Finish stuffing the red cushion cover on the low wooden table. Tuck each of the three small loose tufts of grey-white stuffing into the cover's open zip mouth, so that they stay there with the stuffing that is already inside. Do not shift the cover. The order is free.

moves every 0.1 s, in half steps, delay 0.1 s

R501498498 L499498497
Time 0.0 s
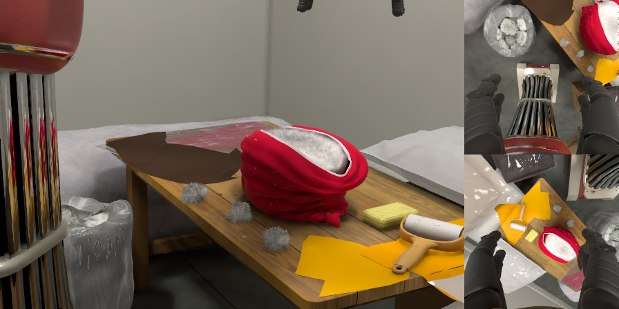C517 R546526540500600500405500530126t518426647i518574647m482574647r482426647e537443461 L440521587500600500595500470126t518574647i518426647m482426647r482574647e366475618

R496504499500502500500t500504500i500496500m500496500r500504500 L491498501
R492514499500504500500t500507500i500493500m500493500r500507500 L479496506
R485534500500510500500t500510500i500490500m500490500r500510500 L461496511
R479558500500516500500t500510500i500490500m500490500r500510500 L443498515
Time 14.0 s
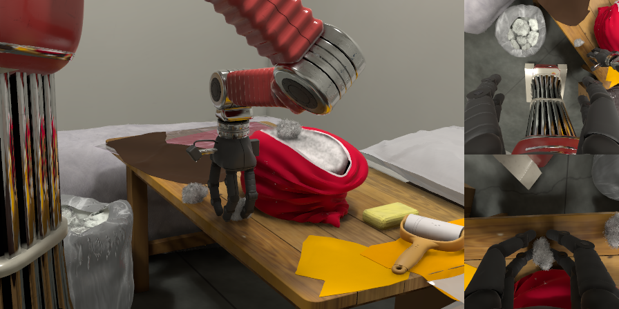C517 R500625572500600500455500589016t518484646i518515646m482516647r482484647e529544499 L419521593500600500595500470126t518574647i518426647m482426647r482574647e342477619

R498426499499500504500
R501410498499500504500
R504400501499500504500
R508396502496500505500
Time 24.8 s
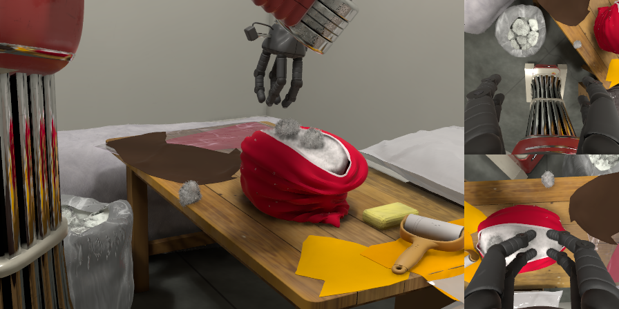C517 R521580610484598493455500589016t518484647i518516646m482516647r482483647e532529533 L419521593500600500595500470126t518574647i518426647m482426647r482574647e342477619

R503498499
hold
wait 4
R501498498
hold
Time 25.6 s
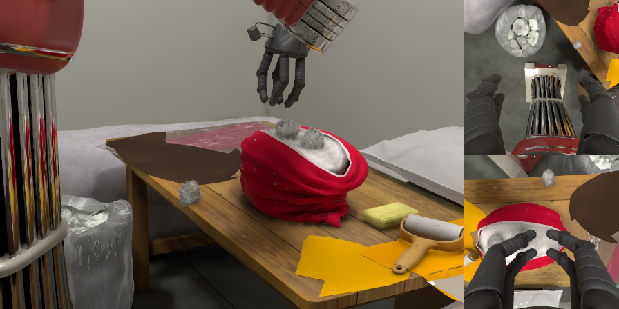C517 R522580610484598492455500589016t518484647i518516646m482516647r482483647e532528533 L419521593500600500595500470126t518574647i518426647m482426647r482574647e342477619

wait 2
R489496494t500496500i500503500m500504500r500497499
R476496490501500498500t500493500i500507500m500507500r500494499
R455496483501500496500t500490500i500510500m500510500r500490500e502506486
R436496477502500494500t500489500i500511500m500511500r500489500
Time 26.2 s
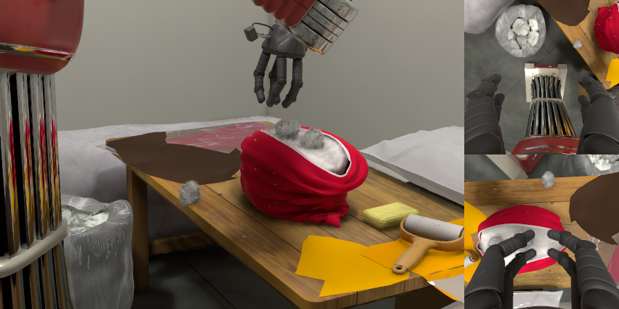C517 R520580610485599493455500589022t518480647i518519646m482519647r482481646e532529532 L419521593500600500595500470126t518574647i518426647m482426647r482574647e342477619

R419500472504500493500t500489500i500512500m500512500r500488500
R409508469504500493500t500489500i500512500m500512500r500488500
R411518469504500493500t500491500i500510500m500510500r500490500
R413530470505500491500
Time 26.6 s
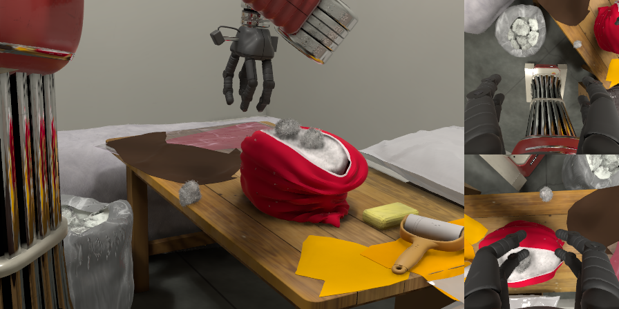C517 R504581604490599495455500589050t518467647i518532647m482532647r482468646e531533529 L419521593500600500595500470126t518574647i518426647m482426647r482574647e342477619

R421544472504500493500
R428554475502500494500
R434568477502500494500i500501500r500499500
R447572481504500495500
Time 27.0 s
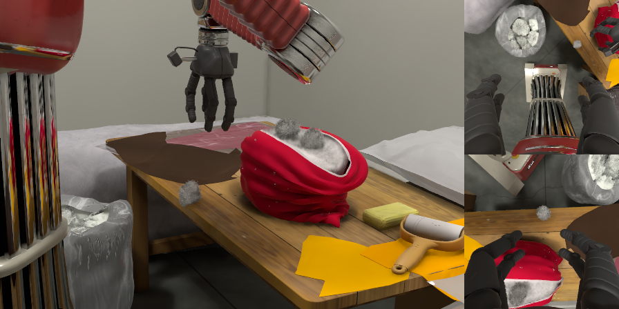C517 R486591598496600498455500589061t518461647i518538647m482538647r482462646e525541527 L419521593500600500595500470126t518574647i518426647m482426647r482574647e342477619

R459572485503500497500
R468566488
R480546491501500498500
R487526494
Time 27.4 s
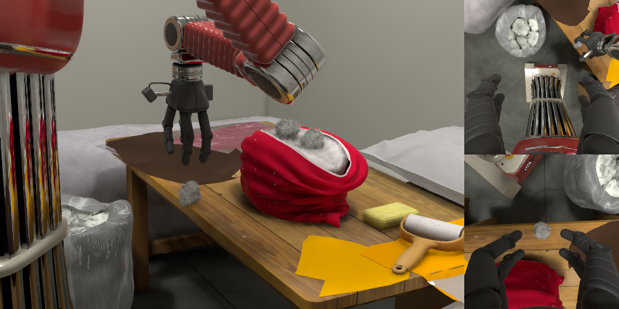C517 R477607595499600499455500590062t518461647i518539647m482538647r482461646e519547525 L419521593500600500595500470126t518574647i518426647m482426647r482574647e342477619

R495510496503500499500
hold
hold
R500498500
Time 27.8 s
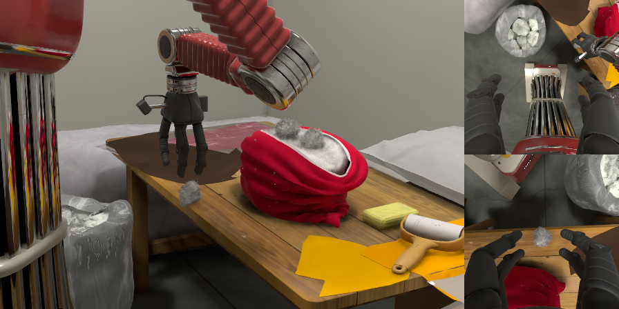C517 R475610595500600500455500590062t518461647i518539647m482538647r482461646e517549524 L419521593500600500595500470126t518574647i518426647m482426647r482574647e342477619

hold
R500508500
R500520500
R498540499
R498554499t500502500i500498500m500498500r500502500
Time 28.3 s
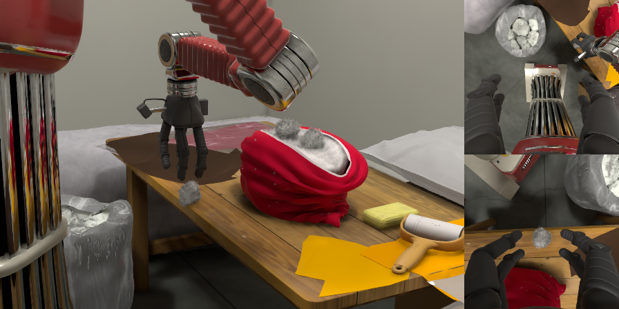C517 R475613595500600500456500590062t518461647i518539647m482538647r482461646e517549524 L419521593500600500595500470126t518574647i518426647m482426647r482574647e342477619

R498554499t500505500i500495500m500495500r500505500
R500546500t500509500i500491500m500491500r500509500
R500534500t500510500i500489500m500489500r500511500
R498524499t500511500i500488500m500488500r500511500
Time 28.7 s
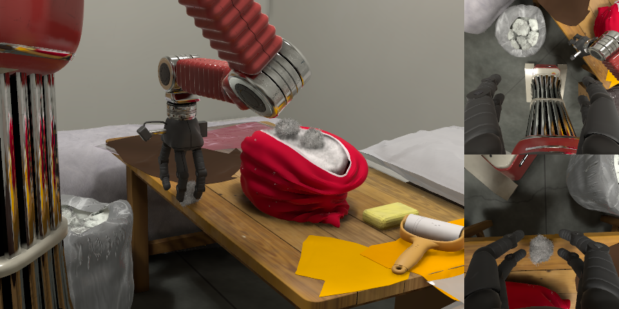C517 R475625595500600500455500590052t518466647i518534647m482534647r482466646e513552523 L419521593500600500595500470126t518574647i518426647m482426647r482574647e342477619

R498510499t500511500i500488500m500488500r500512500
R501500498t500511500i500489500m500489500r500512500
Rt500504499i500495499m500494499r500505499
Rt500509497i500488496m500487496r500512496
